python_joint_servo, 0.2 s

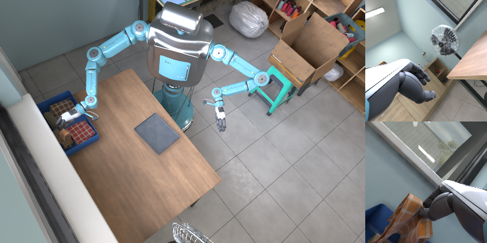R joints 71 48 -76 68 -17 -55 102, 721 -497 160, 59 -42 -69, 56 -40 72, 0, tips 14 35 125, 18 50 125, 5 50 126. L joints 46 80 -88 139 -35 -88 114, 426 379 114, 59 26 -77, -70 -31 -64, 28, tips 15 -25 125, 21 -68 125, 4 -68 125. Torso joints 257. Base. Camera 1244 135 1505, -50 0 -87, -23 97 13
right.servo_j([1.235, 0.843, -1.320, 1.190, -0.291, -0.955, 1.788])
right.gripper.move(0.000)
right.move_thumb(0.014, 0.035, 0.125)
right.move_index(0.018, 0.050, 0.125)
right.move_middle(0.005, 0.050, 0.126)
left.servo_j([0.799, 1.396, -1.544, 2.420, -0.606, -1.528, 1.996])
left.gripper.move(0.028)
left.move_thumb(0.015, -0.025, 0.125)
left.move_index(0.021, -0.068, 0.125)
left.move_middle(0.004, -0.068, 0.125)
torso.move(0.257)
base.move(0.000, 0.000, 0.000)

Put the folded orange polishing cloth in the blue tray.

right.servo_j([1.218, 0.869, -1.313, 1.267, -0.236, -0.995, 1.753])
right.move_thumb(0.018, 0.059, 0.116)
right.move_index(0.020, 0.034, 0.119)
right.move_middle(0.005, 0.043, 0.122)
base.move(0.000, 0.000, 0.001)
